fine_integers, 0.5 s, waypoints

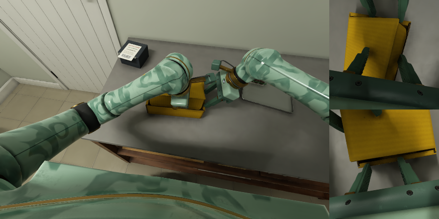R 481 -116 82, -1 45 -89, 100 5 1, 55. L 453 -29 113, 35 -25 -90, -93 -2 -36, 60. Base. Head 8 61. Camera 154 9 535, 48 7 -87, 14 -99 0
48140,-11644,8227,-19084,-20152,-4638,5534,45287,-2935,11311,-20843,21368,-6672,6030,0,0,0,1411,10613

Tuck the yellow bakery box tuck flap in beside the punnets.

48187,-11693,7293,-19178,-20250,-4497,5530,46820,-2922,13414,-21216,21498,-6246,4801,3,-6,-4,1409,10612
